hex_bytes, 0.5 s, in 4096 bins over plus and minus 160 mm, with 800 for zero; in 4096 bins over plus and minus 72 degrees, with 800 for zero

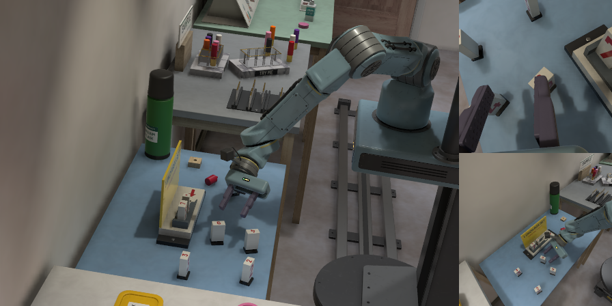R 81 958 1531, -39 55 -74, -88 0 47, 45. Camera 1053, 4 47 88, 100 -9 0

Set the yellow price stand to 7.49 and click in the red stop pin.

80E6CE82B9E08006BB602
